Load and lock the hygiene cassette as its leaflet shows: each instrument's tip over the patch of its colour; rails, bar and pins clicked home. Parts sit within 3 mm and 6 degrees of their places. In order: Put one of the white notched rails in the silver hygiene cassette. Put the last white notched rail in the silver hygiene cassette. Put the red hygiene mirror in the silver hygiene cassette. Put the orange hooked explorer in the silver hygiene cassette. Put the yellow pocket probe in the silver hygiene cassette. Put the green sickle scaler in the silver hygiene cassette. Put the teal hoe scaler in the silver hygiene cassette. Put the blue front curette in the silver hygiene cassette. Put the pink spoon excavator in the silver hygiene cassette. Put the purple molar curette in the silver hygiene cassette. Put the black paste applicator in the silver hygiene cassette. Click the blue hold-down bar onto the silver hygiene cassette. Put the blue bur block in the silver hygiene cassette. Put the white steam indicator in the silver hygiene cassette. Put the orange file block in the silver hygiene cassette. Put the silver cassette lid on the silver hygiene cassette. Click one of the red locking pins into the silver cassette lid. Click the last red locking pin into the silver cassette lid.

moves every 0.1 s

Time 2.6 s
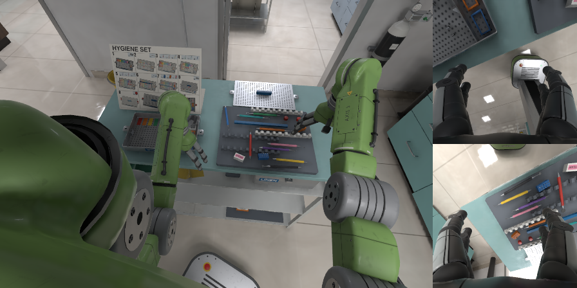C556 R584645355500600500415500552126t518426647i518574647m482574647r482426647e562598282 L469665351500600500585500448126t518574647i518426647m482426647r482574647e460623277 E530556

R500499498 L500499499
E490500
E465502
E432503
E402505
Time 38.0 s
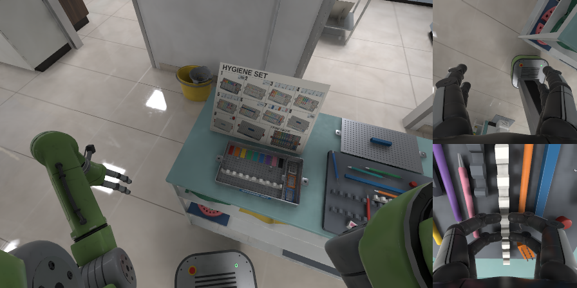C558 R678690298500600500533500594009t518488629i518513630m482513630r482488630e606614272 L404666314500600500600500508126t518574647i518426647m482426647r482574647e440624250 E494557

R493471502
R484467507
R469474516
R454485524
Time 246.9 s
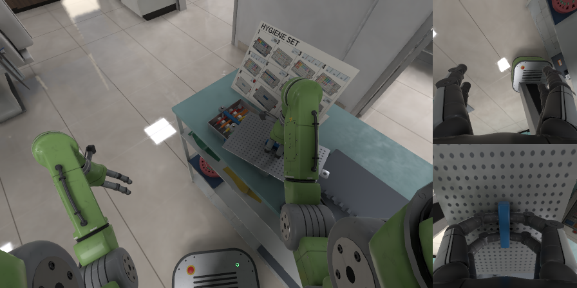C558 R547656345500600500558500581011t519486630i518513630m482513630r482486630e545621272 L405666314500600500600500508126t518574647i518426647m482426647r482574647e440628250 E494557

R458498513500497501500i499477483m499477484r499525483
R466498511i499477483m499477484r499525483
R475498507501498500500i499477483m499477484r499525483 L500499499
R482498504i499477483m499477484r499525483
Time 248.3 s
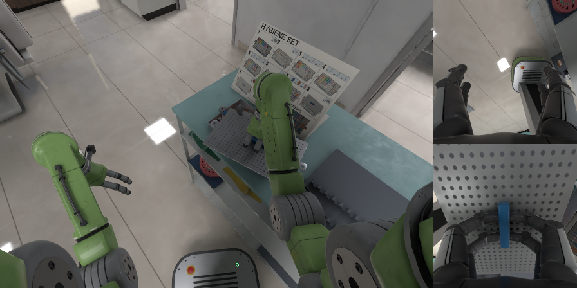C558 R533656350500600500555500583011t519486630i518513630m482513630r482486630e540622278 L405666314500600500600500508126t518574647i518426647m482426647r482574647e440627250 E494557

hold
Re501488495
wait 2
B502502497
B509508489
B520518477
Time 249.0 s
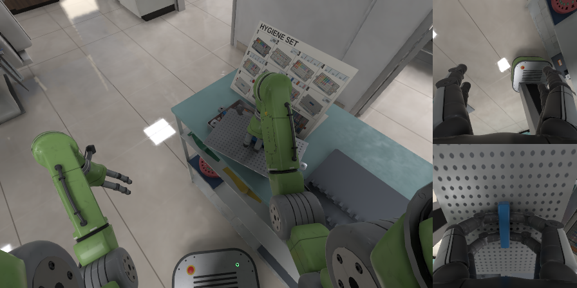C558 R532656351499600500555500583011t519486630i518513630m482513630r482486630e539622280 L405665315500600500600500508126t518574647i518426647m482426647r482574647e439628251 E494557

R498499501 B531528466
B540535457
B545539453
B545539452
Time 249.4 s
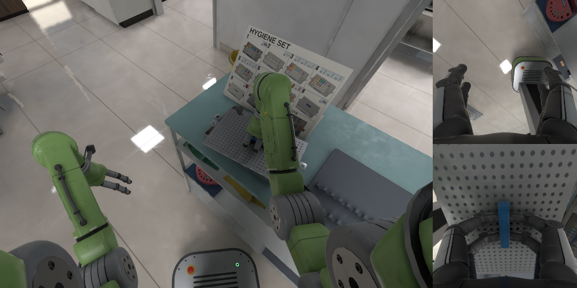C558 R532656350500600500555500583011t519486630i518513630m482513630r482486630e540622279 L405666314500600500600500508126t518574647i518426647m482426647r482574647e440628251 E494557

B542536454
B536531460
B527523470
B515514482
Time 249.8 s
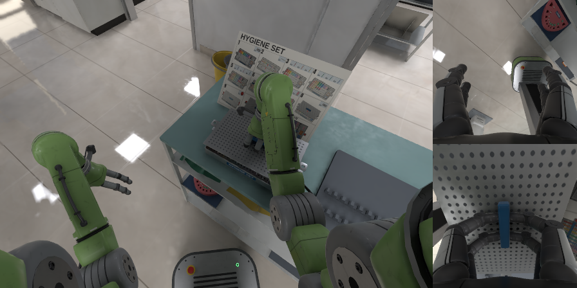C558 R534657349500600499555500583011t519486630i518513630m482513630r482486630e542622277 L406666313500600500600500508126t518574647i518426647m482426647r482574647e442627248 E494557

hold
hold
hold
hold
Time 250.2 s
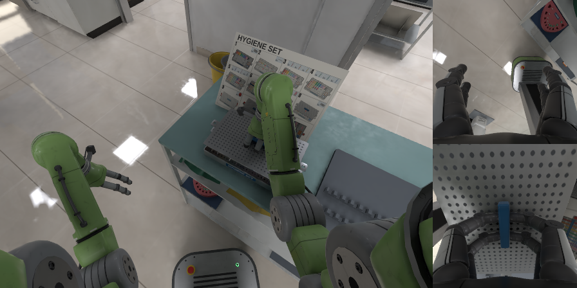C558 R533656350500600500555500583011t519486630i518513630m482513630r482486630e540622278 L405665314500600500600500507126t518574647i518426647m482426647r482574647e440627250 E494557

hold
Ri499477483m499477484r499524483
hold
hold
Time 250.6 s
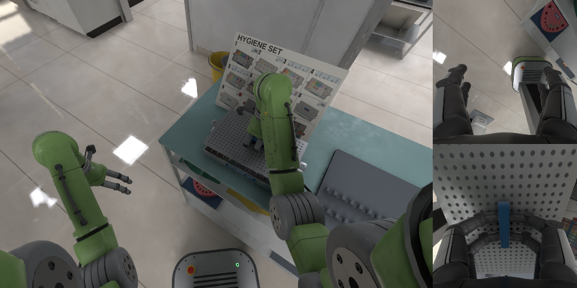C558 R533657350500600499555501583011t519486630i518513630m482513630r482486630e541622278 L405666314500600500600500508126t518574647i518426647m482426647r482574647e440627249 E494557

hold
hold
R500504499
R499510499
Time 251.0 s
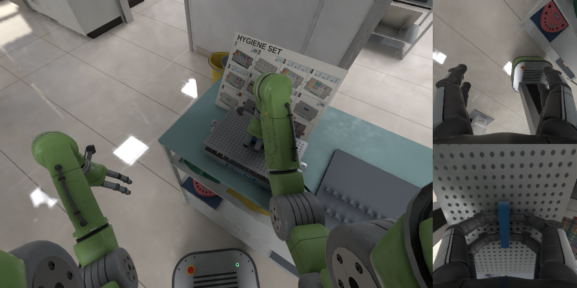C558 R533657350500600500555500583011t519486630i518513630m482513630r482486630e540622279 L405666314500600500600500508126t518574647i518426647m482426647r482574647e440627250 E494557

R499510499
R500506499e500504499
R501503499e500501498
R501501498e500500498
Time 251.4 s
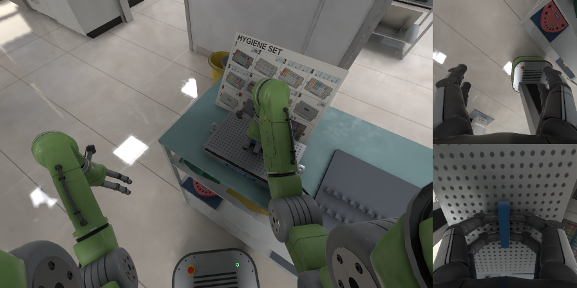C558 R533661350500600500555500583011t519486630i518513630m482513630r482486630e540625278 L405666314500600500600500508126t518574647i518426647m482426647r482574647e440627250 E494557

R500500498e500500499
hold
hold
hold
hold
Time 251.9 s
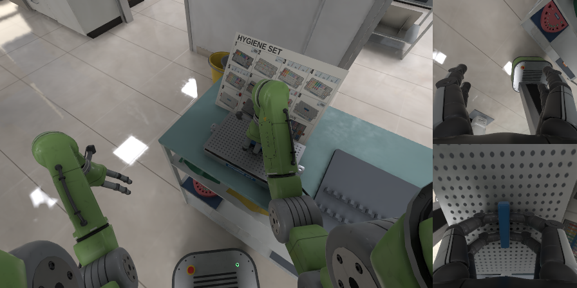C558 R532662350500600500555500583011t519486630i518513630m482513630r482486630e540625277 L405666314500600500600500508126t518574647i518426647m482426647r482574647e440628250 E494557

R501501500501500500500
R501504500501500499500
R501507499
R500508499501500500500
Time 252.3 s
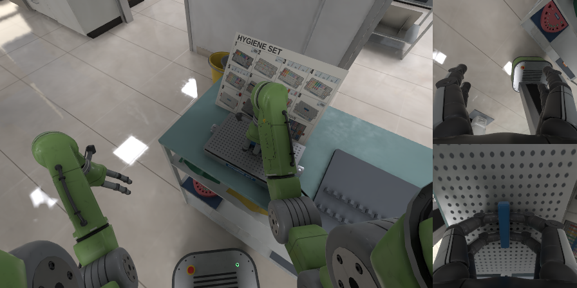C558 R533664350501600500555499583011t519486630i518513630m482513630r482486630e540627277 L405666314500600500600500508126t518574647i518426647m482426647r482574647e440628250 E494557

R500506499
R500504499
R500501499
hold
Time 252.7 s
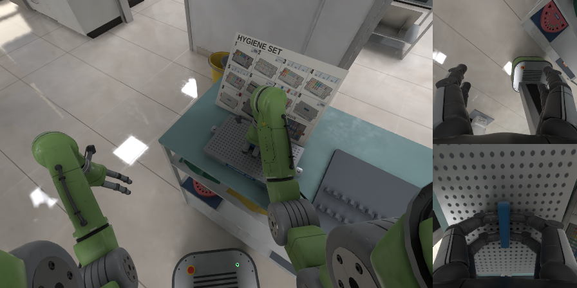C558 R533667350500600501555499583011t519486630i518513630m482513630r482486630e540629277 L405666314500600500600500508126t518574647i518426647m482426647r482574647e440628250 E494557

hold
R501500499t500507496i499487493m499487493r499514493
Rt500500499i500499500m500499500r500501500
Rt500499500i500501500m500501500r500499500
Rt500498500i500502500m500502500r500498500
Rt500498500i500502500m500502500r500498500
Rt500497500i500502500m500502500r500498500
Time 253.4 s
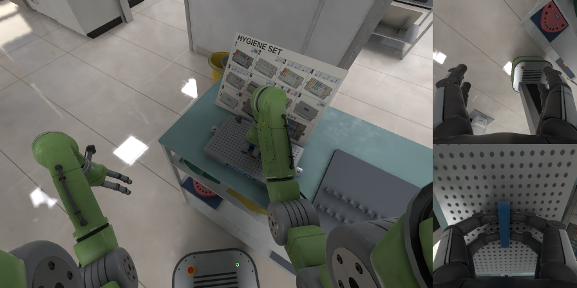C558 R533667350500600501555499583015t519484630i518515631m482515631r482484631e540629277 L405666314500600500600500508126t518574647i518426647m482426647r482574647e440628250 E494557

Rt500495500i500506500m500506500r500495500
R500499499
hold
Rt499500501
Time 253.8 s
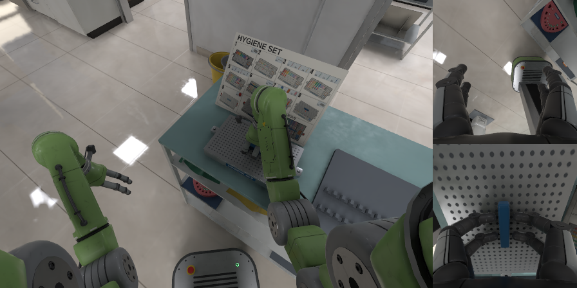C558 R533667350500600501555499583025t519479630i518520631m482520631r482480631e540629277 L405666314500600500600500508126t518574647i518426647m482426647r482574647e440628250 E494557

hold
hold
R500498499
R500495499
R500490499
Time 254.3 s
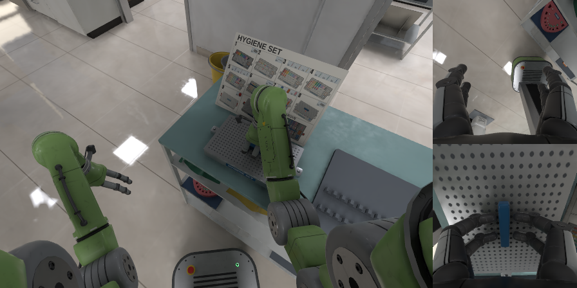C558 R533666350500600501555499583025t518479631i518521631m482521631r482479631e540629277 L405666314500600500600500508126t518574647i518426647m482426647r482574647e440628250 E494557

R500485499
R509481498
R522480496
R538485495499500499500t500499500i500501500m500501500r500499500
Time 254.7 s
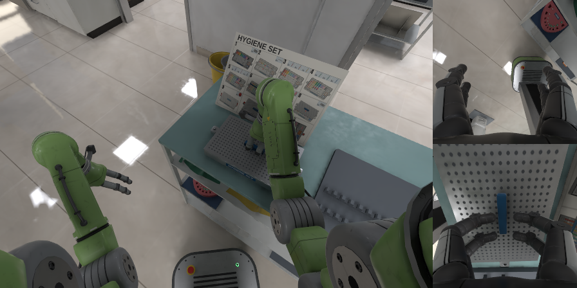C558 R537659350500600502555499583025t518479631i518521631m482521631r482479631e542624277 L405666314500600500600500508126t518574647i518426647m482426647r482574647e440628250 E494557

R552492494
R561497493499501499500
R563499492499501499500
R563500492499501498500
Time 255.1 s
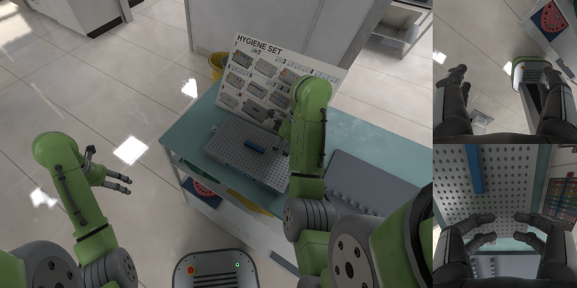C558 R560657347501600500556499583027t518479631i518522631m482522631r482478631e548621275 L405666314500600500600500508126t518574647i518426647m482426647r482574647e440627250 E494557

R563500492
R562499490499500498500
R562499488499500498500
R562500485499501498500
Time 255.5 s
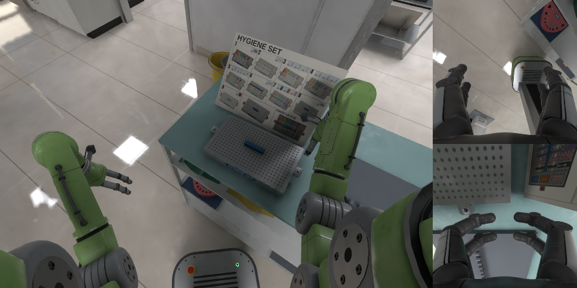C558 R586657342502600499556500583027t518479631i518522631m482522631r482478631e555620276 L405666314500600500600500508126t518574647i518426647m482426647r482574647e440628250 E494557

R561499482499501498500
R560499478
R558499475499500498500
R556499472499500497500
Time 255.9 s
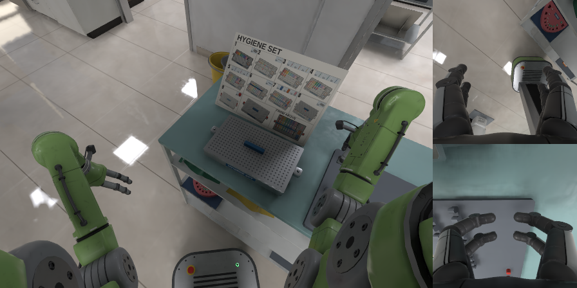C558 R611657333503600498557500582027t518479631i518522631m482522631r482478631e564618277 L405666314500600500600500508126t518574647i518426647m482426647r482574647e440628250 E494557

R555499469
R554499467499501498500
R553499466499501498500
R552499466
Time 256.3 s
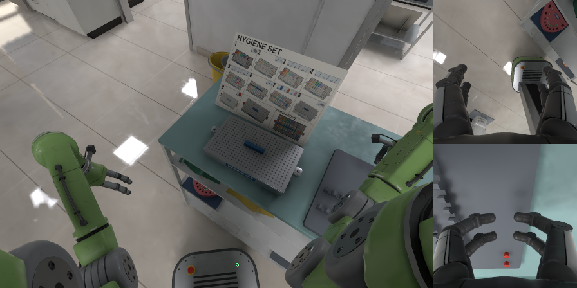C558 R631657321505600496558500582027t518479631i518522631m482522631r482478631e574617275 L405666314500600500600500508126t518574647i518426647m482426647r482574647e440628250 E494557

R552499465499500498500
R553499465
R553499465499501497500
R549500467
